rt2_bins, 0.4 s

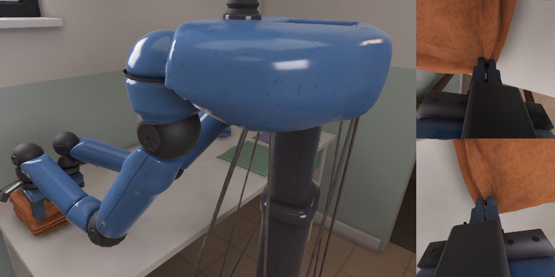R 580 49 873, 16 -5 -99, 94 -29 17, 6. L 609 153 873, 16 -5 -99, -94 29 -17, 7. Base. Camera -190 643 1484, 38 -84 -40, -91 -42 2

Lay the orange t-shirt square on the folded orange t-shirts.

0 122 130 129 128 128 128 233 123 129 129 128 128 128 232 128 128 128
